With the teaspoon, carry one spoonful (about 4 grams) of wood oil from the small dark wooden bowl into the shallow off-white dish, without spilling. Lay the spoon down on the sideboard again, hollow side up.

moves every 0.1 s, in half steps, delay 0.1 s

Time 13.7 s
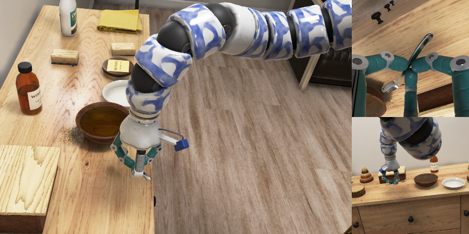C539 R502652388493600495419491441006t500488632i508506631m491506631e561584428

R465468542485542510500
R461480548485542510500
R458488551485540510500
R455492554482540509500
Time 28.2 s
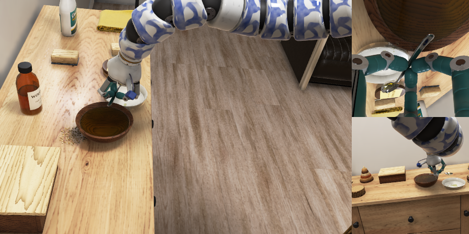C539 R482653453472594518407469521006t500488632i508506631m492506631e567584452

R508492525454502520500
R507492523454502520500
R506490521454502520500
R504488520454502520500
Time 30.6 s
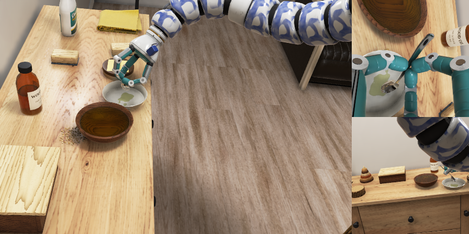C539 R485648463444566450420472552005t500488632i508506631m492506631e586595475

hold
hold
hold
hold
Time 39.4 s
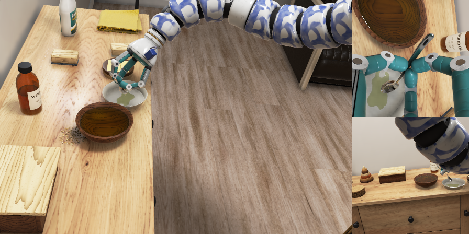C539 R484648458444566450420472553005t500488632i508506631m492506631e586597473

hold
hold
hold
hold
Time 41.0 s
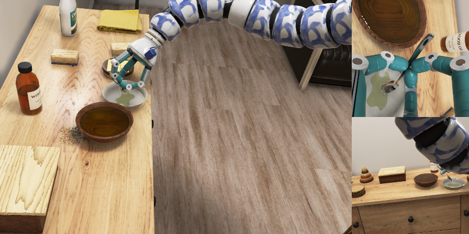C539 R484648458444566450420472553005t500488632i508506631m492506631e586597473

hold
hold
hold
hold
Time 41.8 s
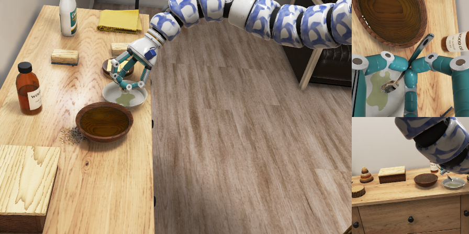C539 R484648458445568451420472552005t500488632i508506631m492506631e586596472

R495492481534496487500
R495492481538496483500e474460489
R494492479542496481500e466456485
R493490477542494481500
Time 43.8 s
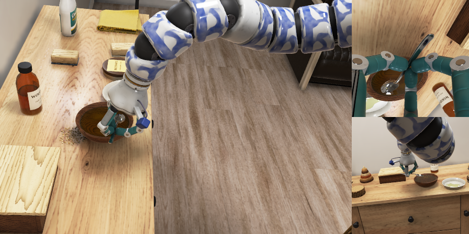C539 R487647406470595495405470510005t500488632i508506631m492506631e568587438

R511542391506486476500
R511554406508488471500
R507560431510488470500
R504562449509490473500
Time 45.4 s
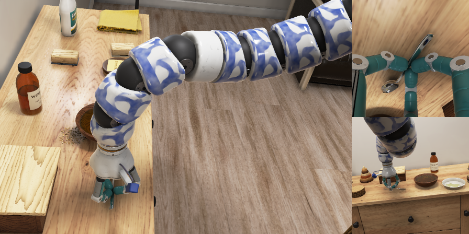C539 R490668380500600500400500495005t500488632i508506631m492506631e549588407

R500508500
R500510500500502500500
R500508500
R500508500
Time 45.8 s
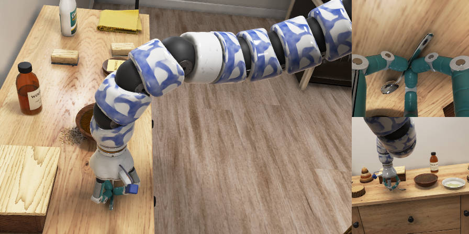C539 R490669380500600500400500495005t500488632i508506631m492506631e549588407

R500510500
R500510500
R500508500
hold
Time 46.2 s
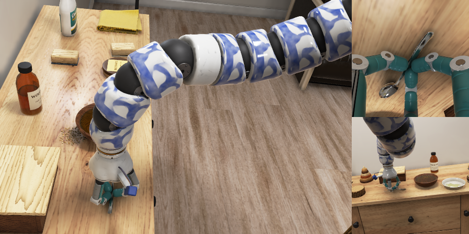C539 R490671380500600500400500496005t500488632i508506632m492506631e549589407

R502502499
hold
hold
Rt500501500i501499499m499499501
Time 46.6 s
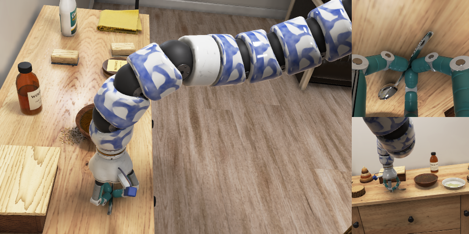C539 R490671380500600500400500496005t500488631i508506632m493506630e549589407

Rt500494501i507503500m493503502
Rt500487503i514506501m486507502
Rt500485501i515507501m484508502
hold
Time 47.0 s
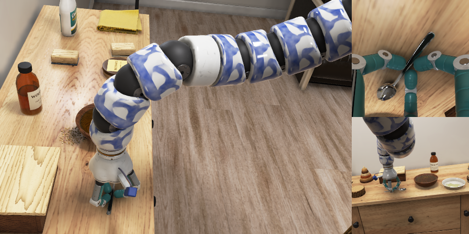C539 R490671381500600500400500496017t500482633i514508632m487508632e549589407

Ri505503500
Rm498501500
hold
hold
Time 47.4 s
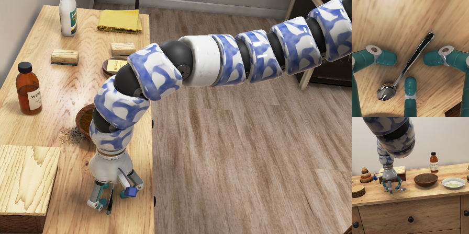C539 R490671381500600500400500496040t500472633i524513632m476514633e549589407

hold
hold
hold
hold
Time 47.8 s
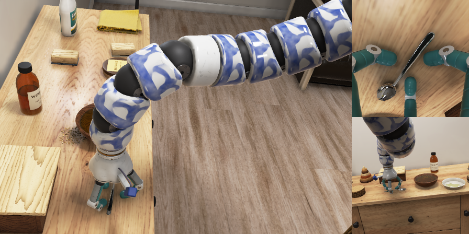C539 R490671381500600500400500496040t500472633i524514632m476514633e549589407

hold
R501496497
R501490497
R502480499
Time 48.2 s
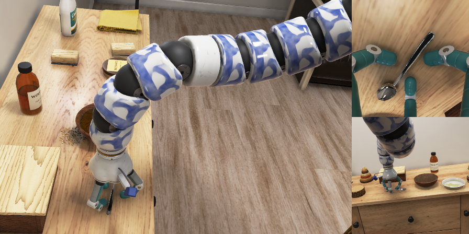C539 R490671380500600500400500496040t500472633i524514632m476514633e549589407

R502466499e498484511
R500454500500500504500e504482520
R502444499499500509500
R506440500496500517500
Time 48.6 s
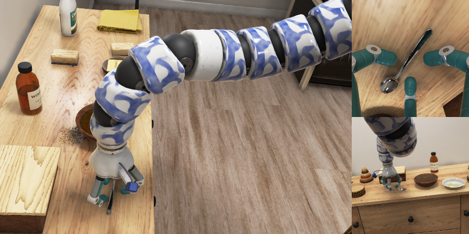C539 R490666381500600500400500496040t500472633i524514632m476514633e549587408

R511436502493500526500
R513430501490500536500
R515428501490500540500
R518434502489500539500
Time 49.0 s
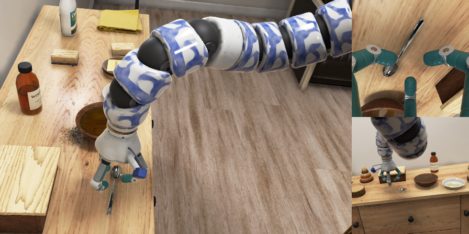C539 R490655381485599497401485496040t500472633i524514632m476514633e557587416

R514442499490500534500
R510458498492500524500
R506476498495500515500
hold
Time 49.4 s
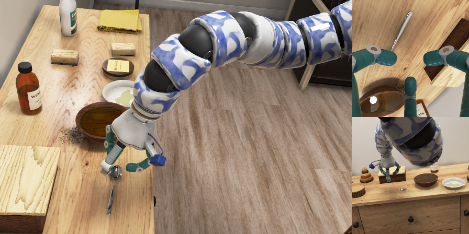C539 R492645381466594492406466497040t500472633i524514632m476514633e569588424

hold
hold
hold
hold
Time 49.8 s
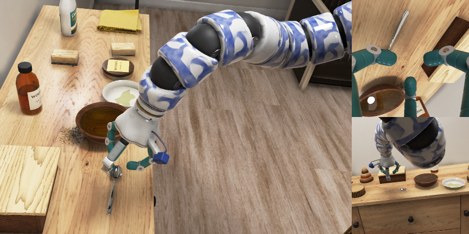C539 R492644381463593491407463498040t500472633i524514632m476514633e571589425

hold
hold
hold
R499498498
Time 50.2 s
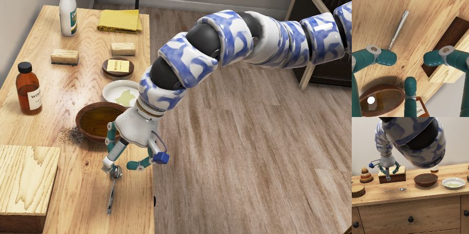C539 R492644381463593491407463498040t500472633i524514632m476514633e571589425

hold
hold
hold
hold
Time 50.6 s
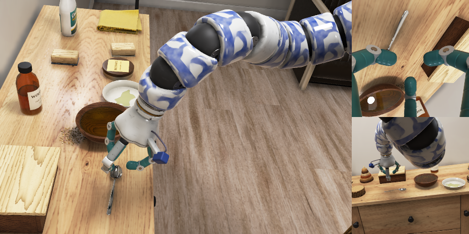C539 R492644381463593491407463498040t500472633i524514632m476514633e571589425

hold
hold
hold
hold
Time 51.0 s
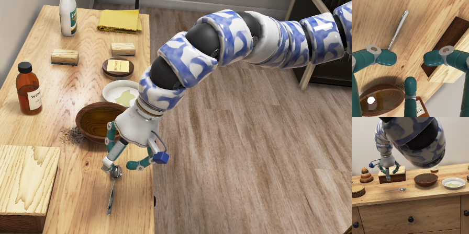C539 R492644381463593491407463498040t500472633i524514632m476514633e571589425

hold
hold
hold
hold
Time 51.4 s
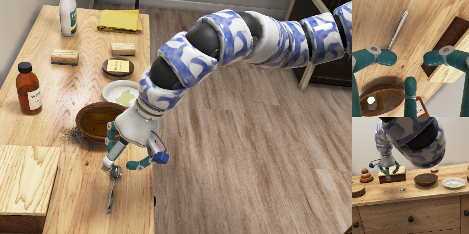C539 R492644381463593491407463498040t500472633i524514632m476514633e571589425

done
